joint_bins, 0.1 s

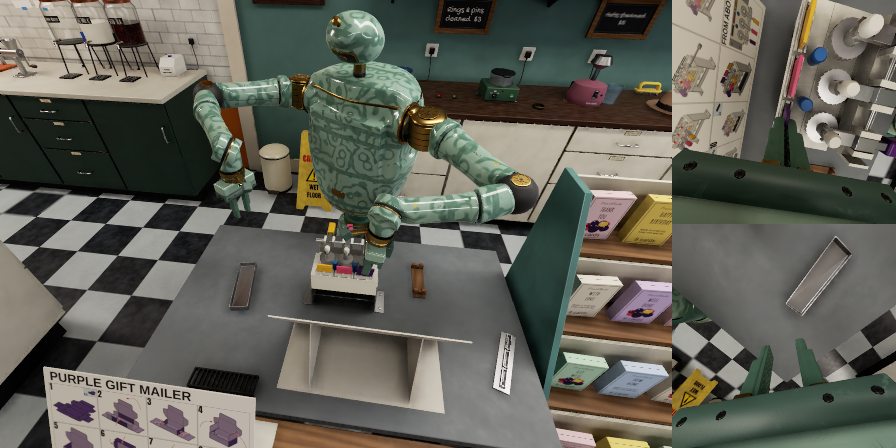R joints 102 33 -103 102 -115 96 -52, 460 -137 235, -1 0 -100, 100 1 -1, 30. L joints 82 71 -90 125 106 -86 -160, 383 278 187, 8 -15 -99, -86 -50 1, 3. Torso joints 385. Base. Camera 898 570 858, -60 -46 -66, -62 79 1

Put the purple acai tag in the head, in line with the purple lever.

128 128 128 128 128 128 128 69 132 119 124 124 134 114 139 0 128 128 128 128
